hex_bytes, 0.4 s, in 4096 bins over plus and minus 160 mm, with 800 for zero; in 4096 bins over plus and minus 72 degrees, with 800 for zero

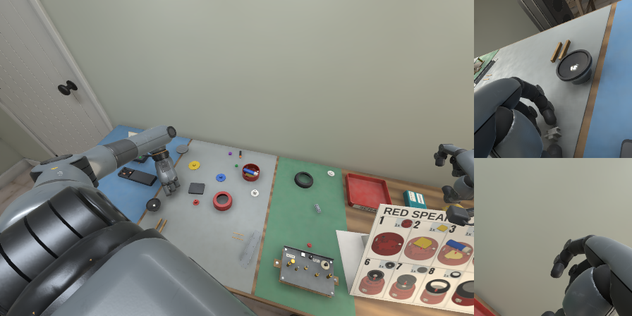R 458 351 261, 28 87 41, 19 -46 87, 26, tips 17 17 108, 27 75 109, 6 44 74, -13 40 67. L -281 695 455, 0 100 -1, -49 1 87, 12, tips 17 -27 107, 26 -67 109, 6 -44 75, -13 -40 66. Base. Camera 1515, 0 74 67, 100 0 0

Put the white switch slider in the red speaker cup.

800800800800800800B9B8008008008008008008008008008008008007FC801804800800800F008017CC7FA800849803800800800800800800800800800
